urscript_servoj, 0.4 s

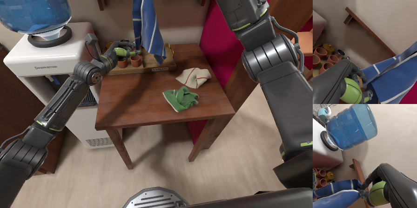R joints 87 18 -43 82 49 -74 -5, 644 -55 411, 58 -1 -81, 58 70 41, 0, tips 12 40 123, 17 51 124, 7 45 63, -10 43 56, -22 42 51. L joints 47 22 -42 89 40 -29 90, 641 -8 204, 25 -95 -17, -97 -25 1, 12, tips 15 -28 125, 15 -66 125, 6 -44 75, -10 -40 66, -21 -39 60. Torso joints 373. Base. Head -8 52. Camera 98 -10 534, 61 -9 -79, -14 -99 0
servoj([1.5241, 0.3199, -0.7544, 1.4319, 0.8609, -1.2915, -0.0825]) # right
rq_move(255) # right
set_thumb([0.012, 0.040, 0.123]) # right
set_index([0.017, 0.051, 0.124]) # right
set_middle([0.007, 0.045, 0.063]) # right
set_ring([-0.010, 0.043, 0.056]) # right
set_little([-0.022, 0.042, 0.051]) # right
servoj([0.8130, 0.3834, -0.7341, 1.5472, 0.7064, -0.5054, 1.5687]) # left
rq_move(223) # left
set_thumb([0.015, -0.028, 0.125]) # left
set_index([0.015, -0.066, 0.125]) # left
set_middle([0.006, -0.044, 0.075]) # left
set_ring([-0.010, -0.040, 0.066]) # left
set_little([-0.021, -0.039, 0.060]) # left
set_torso([0.373])
set_base([0.000, 0.000, 0.0000])
set_head([-0.1403, 0.9078])

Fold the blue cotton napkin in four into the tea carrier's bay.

set_thumb([0.017, 0.053, 0.119]) # right
set_index([0.019, 0.040, 0.120]) # right
set_ring([-0.011, 0.043, 0.056]) # right
set_little([-0.022, 0.042, 0.052]) # right
servoj([0.8136, 0.3863, -0.7348, 1.5470, 0.7100, -0.5036, 1.5670]) # left
rq_move(243) # left
set_thumb([0.015, -0.034, 0.125]) # left
set_index([0.015, -0.062, 0.125]) # left
set_middle([0.006, -0.044, 0.074]) # left
set_ring([-0.010, -0.041, 0.066]) # left
set_head([-0.1416, 0.9068])
